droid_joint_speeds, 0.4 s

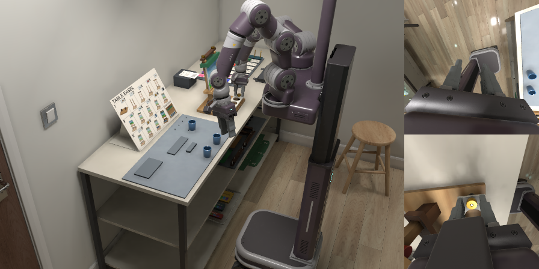R joints 34 77 25 50 0 28 51, 442 -444 856, 0 0 -100, -100 -9 0, 34. L joints 47 7 25 124 -27 33 -142, 192 410 1160, -25 9 -96, 84 -47 -27, 40. Torso joints 912. Base. Camera -298 1761 2112, 34 -76 -56, -91 -41 0

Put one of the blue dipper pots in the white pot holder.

[-0.08, -0.38, 0.16, 0.31, 0.00, -0.10, -0.01, 0.41, 0.00, 0.00, 0.00, 0.00, 0.00, 0.00, 0.00, 0.57, 0.000, 0.000, 0.000, 0.000]
